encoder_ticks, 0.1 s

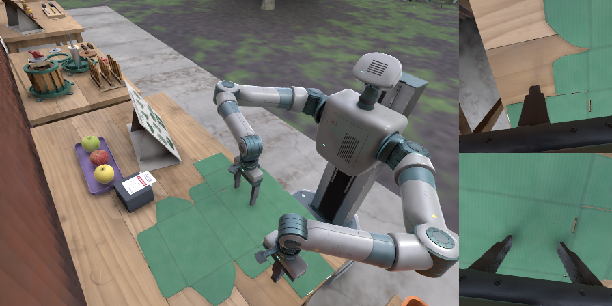R joints 100 27 -97 105 -82 86 -103, 570 -85 30, -1 0 -100, 0 -100 0, 98. L joints 97 36 -93 81 96 -92 45, 698 249 45, -1 0 -100, -1 -100 0, 0. Torso joints 512. Base. Camera 1055 445 868, -45 -61 -66, -83 56 5
3187,2356,947,3246,1117,3024,881,98,3155,2456,989,2972,3135,998,2559,0,512,0,0,2048

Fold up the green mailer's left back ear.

3163,2356,937,3250,1086,3006,886,95,3154,2457,989,2975,3132,1002,2562,0,512,0,0,2048
